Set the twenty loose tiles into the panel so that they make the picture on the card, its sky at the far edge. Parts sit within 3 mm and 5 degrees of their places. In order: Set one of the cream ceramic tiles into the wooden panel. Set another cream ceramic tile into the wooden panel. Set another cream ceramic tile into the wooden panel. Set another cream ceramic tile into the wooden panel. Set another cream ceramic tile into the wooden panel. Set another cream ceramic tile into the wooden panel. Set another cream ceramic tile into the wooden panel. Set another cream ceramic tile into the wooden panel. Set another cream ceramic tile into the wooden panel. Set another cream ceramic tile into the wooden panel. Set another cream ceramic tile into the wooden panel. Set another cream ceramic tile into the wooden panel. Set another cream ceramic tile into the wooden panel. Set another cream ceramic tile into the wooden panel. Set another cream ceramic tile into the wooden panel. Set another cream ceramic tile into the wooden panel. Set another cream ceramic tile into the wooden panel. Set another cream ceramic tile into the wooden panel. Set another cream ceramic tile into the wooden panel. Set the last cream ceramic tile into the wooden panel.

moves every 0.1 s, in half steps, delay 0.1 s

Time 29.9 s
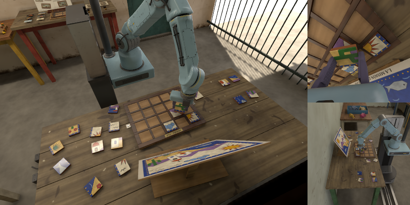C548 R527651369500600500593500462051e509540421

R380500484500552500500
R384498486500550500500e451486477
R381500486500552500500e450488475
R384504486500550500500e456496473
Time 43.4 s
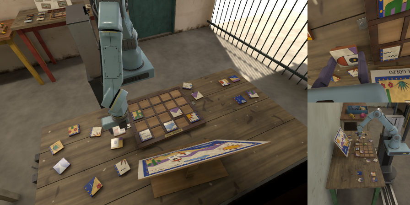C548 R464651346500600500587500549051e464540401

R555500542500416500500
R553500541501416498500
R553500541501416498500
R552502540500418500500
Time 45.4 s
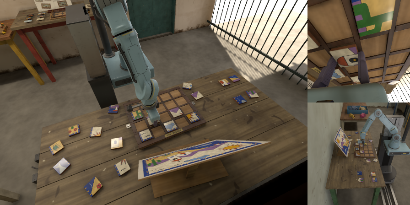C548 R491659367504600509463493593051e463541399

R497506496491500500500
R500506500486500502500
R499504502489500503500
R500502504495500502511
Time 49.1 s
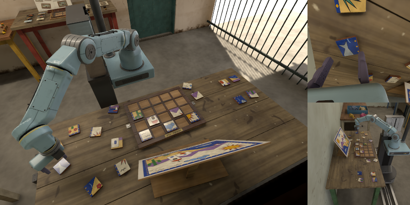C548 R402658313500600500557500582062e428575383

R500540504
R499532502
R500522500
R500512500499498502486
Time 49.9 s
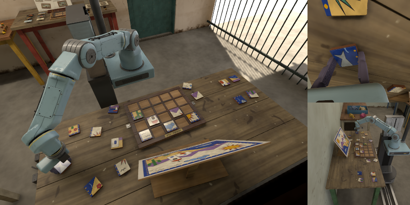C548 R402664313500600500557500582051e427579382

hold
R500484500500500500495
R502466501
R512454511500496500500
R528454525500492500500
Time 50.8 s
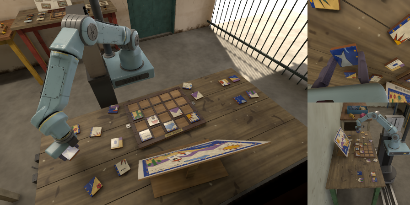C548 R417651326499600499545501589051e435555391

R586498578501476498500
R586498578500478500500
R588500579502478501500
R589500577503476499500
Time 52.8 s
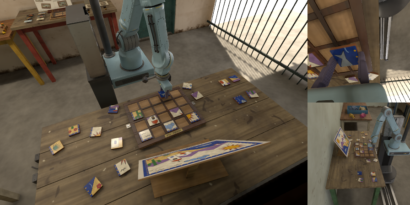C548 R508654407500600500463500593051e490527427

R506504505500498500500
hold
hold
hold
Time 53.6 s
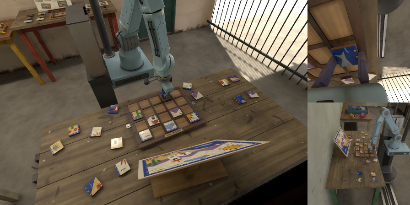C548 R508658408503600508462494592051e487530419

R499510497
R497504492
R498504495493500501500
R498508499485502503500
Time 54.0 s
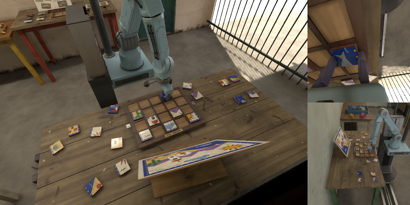C548 R508660408503600506462496592051e489531419

R499506502487500503500
R498502504495500502511
hold
hold
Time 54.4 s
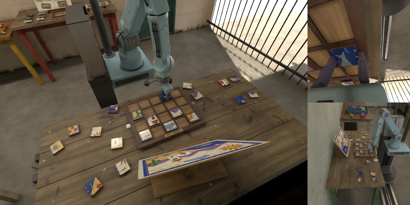C548 R508661408502600500462501593061e494531422

hold
hold
hold
R500484500
R501466503501502503500
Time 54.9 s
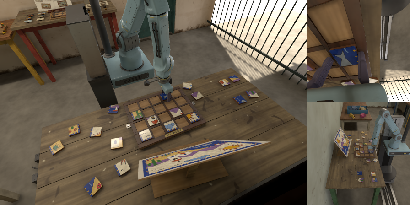C548 R508658408501600500463501593062e493530423

R511456510501506503500
R529460517499512502500
R556474535499526502500
R581492553500538500500
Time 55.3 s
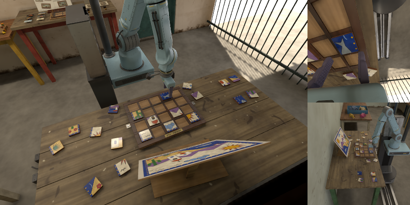C548 R515651413500600500473500596062e494525433

R593500556500542500500
R588502556500542500500
R588506556500542500500
R585512554500540500500
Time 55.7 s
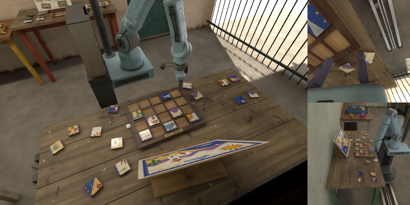C548 R535652425500600500506500600062e508527445

R571514545500532500500
R551514533500524500500
R531512518501514498500
R514506507501506498500
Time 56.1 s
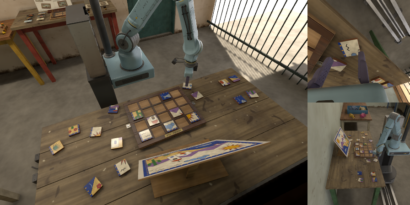C548 R547655433500600500525500597062e516531451

hold
hold
hold
R499522497
R500540496
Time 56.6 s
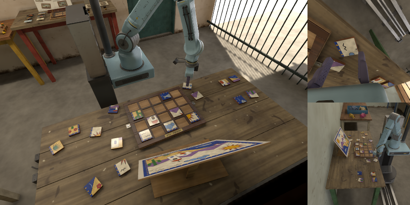C548 R547655433500600500526500597062e518532451

R502542496
R500532500
R500522500
R500512500500498500486
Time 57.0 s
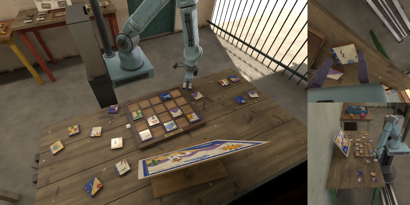C548 R547664432500600500526500597062e523537447

hold
R500502500
hold
hold
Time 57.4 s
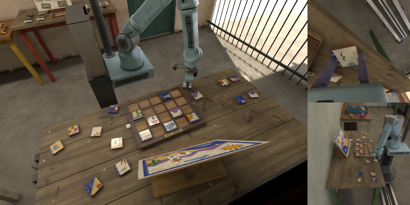C548 R547665432500600500525500597051e523538447

R500500500499500502495
hold
hold
hold
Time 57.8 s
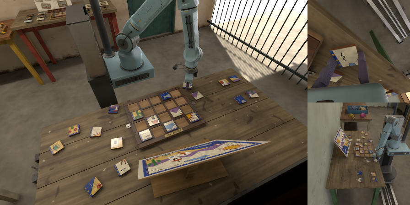C548 R547665432499600500525500597051e523538448

R500484500
R499466497
R489454486500498500500
R480454465500492500500
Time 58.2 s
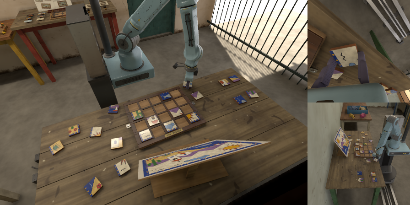C548 R547660432500600500524500597051e519533449

R460458433500486500500
R443466406500480500500
R433480394500476500500e445490436
R434494392500476500500e451500432
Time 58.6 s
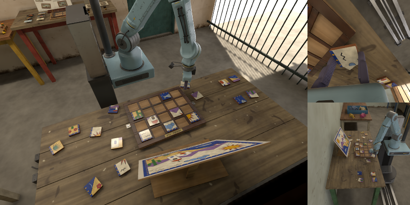C548 R537651416500600500512500599051e507529439

R434500392500476500500e453508429
R433500394500476500500
R433500394500476500500
R435500395500476500500
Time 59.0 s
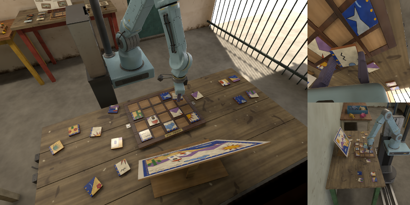C548 R522651392500600500494500600051e496531423

R435500395500476500500
R437500396500476500500
R436506397500476500500
R439510404498478499500
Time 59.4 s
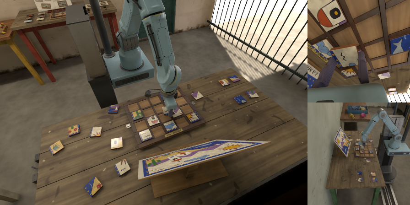C548 R508651369500600501475499597051e484536409

R448512417498482499500
R463514441500486500500
R478512464
R490506484500498500500
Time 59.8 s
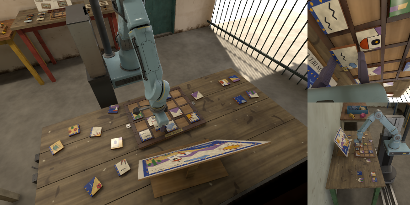C548 R498654353500600500463500593051e477542401

hold
R500500500
hold
hold
R502510501508500497500
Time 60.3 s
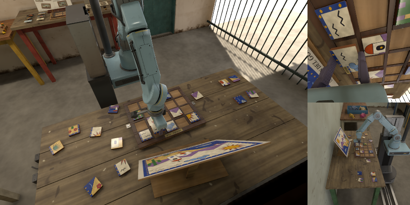C548 R497655352500600500462500593051e477543400

R503522504517500493500
R501524503
R500516500504500497500
R499508497
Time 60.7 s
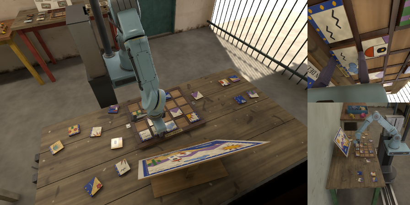C548 R498659352503600508462494592051e474547396

R497506492
R496508494490500502500
R500508500483500503500
R499506502487500503500
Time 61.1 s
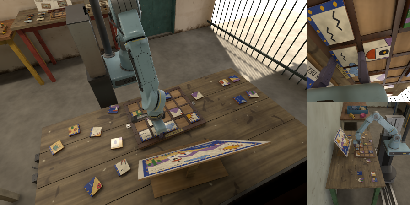C548 R497660351503600502462499593051e476546397

R499502502496500500511
R499500502500500500500
hold
hold
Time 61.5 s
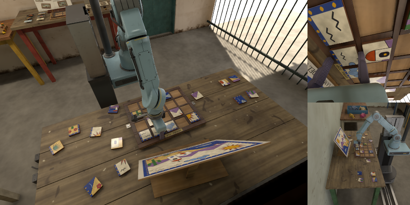C548 R497661352502600500462501593062e476546397

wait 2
R499482502501500503500
R497466501500500504500
R484456496498502504500
R465460489499504502500
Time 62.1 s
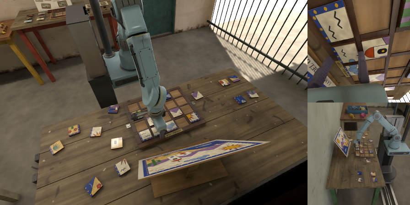C548 R497656352500600500462500593062e476542401

R433474482500510500500
R405492474500512500500
R394500470500514500500
R390502469500514500500
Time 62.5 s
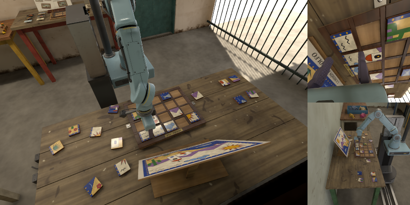C548 R480651347500600499470501595062e465541400

R396506471500514500500
R400510471500514500500
R415514477502512501500
R437516483500508500500
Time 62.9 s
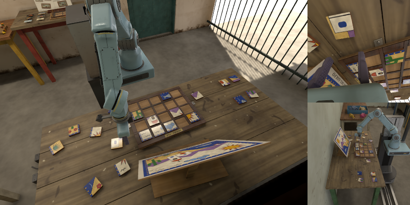C548 R457653341500600500480500598062e454544397

R465512489500504500500
R485506495
hold
hold
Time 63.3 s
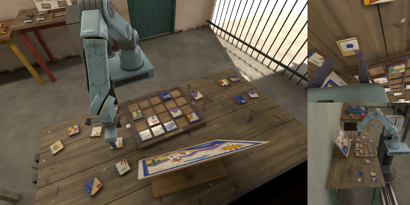C548 R451655339500600500483500599062e451546395

hold
R501520503
R502538505
R501542503
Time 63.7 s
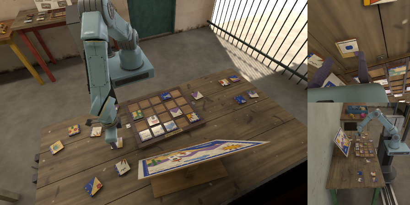C548 R451659339500600500483500598062e451548394

R500532500
R500522500
R500512500500500500486
hold
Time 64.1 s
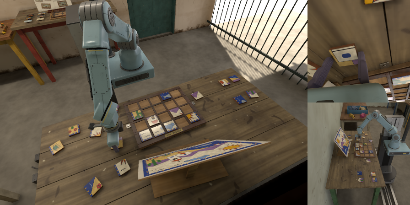C548 R451664339500600500483500599062e451551391

R500502500
hold
hold
hold
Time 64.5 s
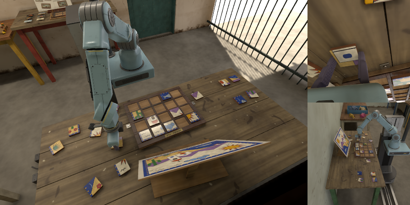C548 R451664339500600500483500599051e451551391

R499484502500500500495
R501466503500502500500
R505454503498512499500
R513454509500528500500
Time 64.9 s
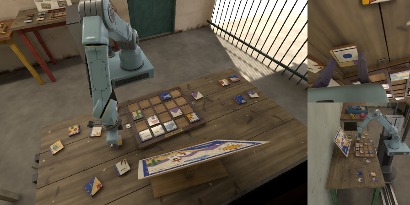C548 R451658340500600500487500599051e451547394

R524458519500552500500
R536466527500574500500
R539482529500584500500
R539494529499586502500
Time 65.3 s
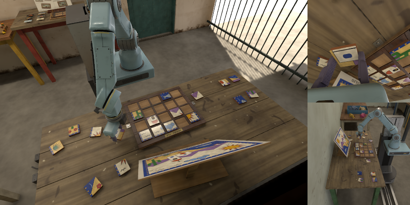C548 R458651345500600500537500593051e461540400

R541498530499586502500
R541500530500584500500
R539500529500584500500
R539500529500586500500
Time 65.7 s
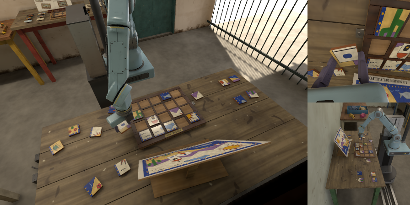C548 R467651352500600500586500551051e474538404

R541500530500584500500
R541500530500584500500
R541500530500586500500
R541500530500586500500
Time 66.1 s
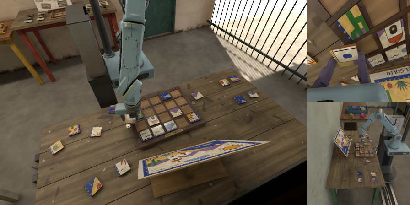C548 R476651358500600500599500488051e487538409

R539500529500584500500
R538500531500584500500
R539504529500584500500
R537510528500580500500
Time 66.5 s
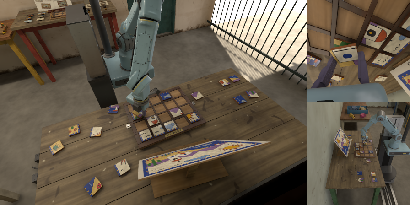C548 R484651365500600500571500430051e500539416

R531514523500564500500
R522516518500548500500
R512512511500528500500
R505506503500512500500
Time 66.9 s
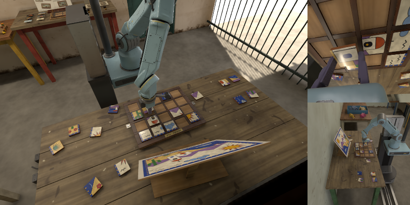C548 R490655369500600500540500408051e508542419

R502502501500504500500
hold
hold
R498510499490500502500
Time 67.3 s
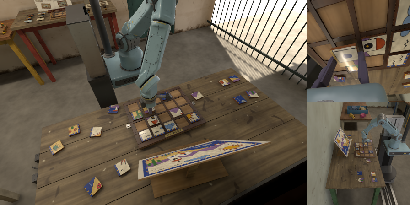C548 R490655369500600500538500408051e509542419

R496522498480500503500
R497522501486500502500
R497514501
R501508503
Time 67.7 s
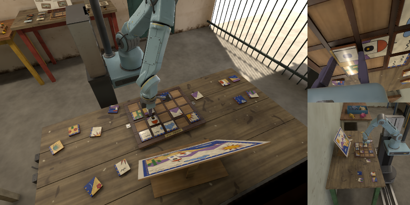C548 R489659369499600491538492408051e508542418

R504504506502500501500
R502506505509500500500
R500508500516500499500
R500508500512500499500
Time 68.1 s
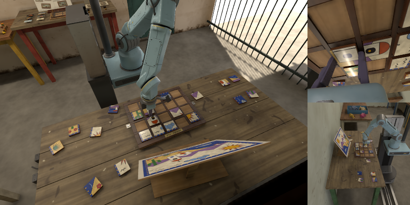C548 R489660369499600497538498407051e510545416

R501504498503500499511
hold
hold
hold
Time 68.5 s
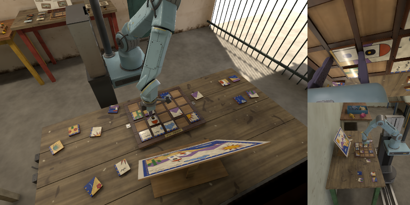C548 R490661369499600499538499407062e510545416

hold
hold
R501484498501500498500
R497466496503498499500
R483456494501490498500
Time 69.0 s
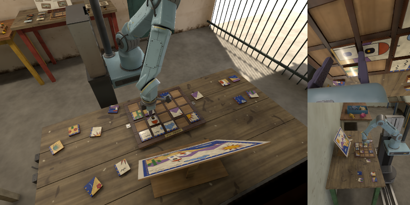C548 R489657369500600500538500408062e509544417

R465456489500480500500
R431472476500460500500
R405492467502442501500
R389500461502434501500
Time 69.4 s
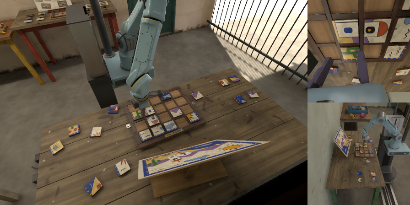C548 R475651364500600500563500423062e496539413

R391500462500434500500
R391500462500434500500
R391502462500434500500
R393506463500436500500
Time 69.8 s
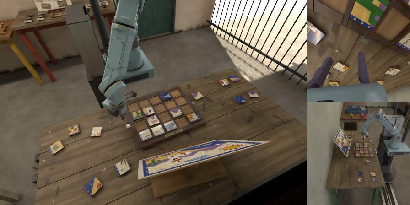C548 R451651356500600500593500464062e475539404

R397510465500438500500
R416514471500448500500
R438514480500462500500
R463512488500478500500
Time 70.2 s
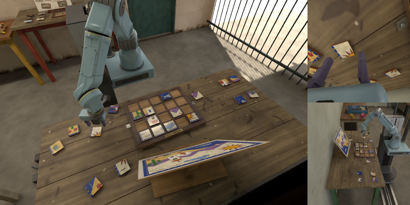C548 R433654349500600500600500503062e458543398

R485506495500492500500
R496502498499498502500
hold
R500500500500500500500
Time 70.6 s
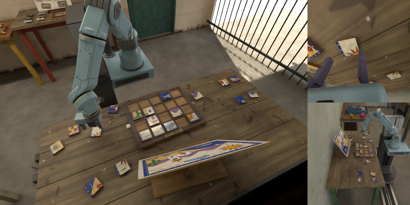C548 R430655349500600500600500507062e457544397

hold
R500504500
R503522499
R504538497500498500500
R501540498
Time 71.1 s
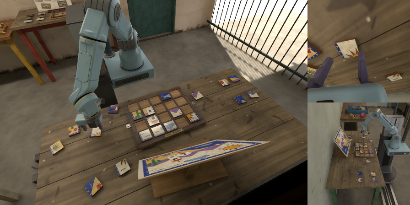C548 R431659348500600500600500508062e456547395

R500532500
R500522500
R500512500500500500486
R500504500
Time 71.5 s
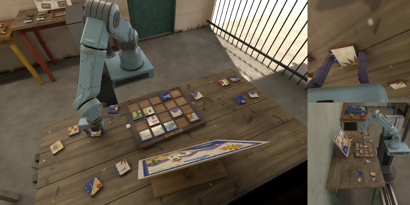C548 R431664348500600500600500508061e455550392

R500502500
hold
hold
R500500500500500500495
